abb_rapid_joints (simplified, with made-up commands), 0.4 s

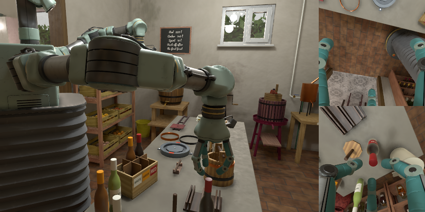R joints 104 67 -114 86 -112 95 -84, 481 -491 240, 0 0 -100, -31 -95 0, 40, tips 0 -28 147, 24 14 147, -24 14 146. L joints 122 39 -106 77 -111 125 -98, 541 284 474, 0 0 -100, 0 -100 0, 142, tips 0 82 147, 71 -41 147, -71 -41 147. Torso joints 411. Base. Camera 124 -932 536, 40 89 -22, 91 -41 2
T_ROB_R: MoveAbsJ [104.3,67.0,-113.9,85.9,-112.5,95.4,-83.8], v10, fine, tool0;
T_ROB_R: g_MoveTo 40.3;
T_ROB_R: Set_thumb [0.0,-28.1,146.6];
T_ROB_R: Set_index [24.4,14.1,146.7];
T_ROB_R: Set_middle [-24.4,14.0,146.4];
T_ROB_L: MoveAbsJ [122.4,38.9,-106.0,76.6,-111.0,125.2,-97.7], v10, fine, tool0;
T_ROB_L: g_MoveTo 142.1;
T_ROB_L: Set_thumb [0.0,82.0,146.6];
T_ROB_L: Set_index [71.1,-41.0,146.5];
T_ROB_L: Set_middle [-71.1,-41.1,146.5];
Set_torso [410.6];
Set_base [0.0,0.0,0.0];

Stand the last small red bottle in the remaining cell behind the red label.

T_ROB_R: MoveAbsJ [103.8,66.9,-113.9,85.5,-112.6,94.8,-83.8], v20, fine, tool0;
T_ROB_R: g_MoveTo 40.2;
T_ROB_R: Set_thumb [0.0,-28.0,146.1];
T_ROB_R: Set_index [24.4,14.3,146.6];
T_ROB_R: Set_middle [-24.0,14.4,146.4];
Set_base [-0.1,0.0,0.0];
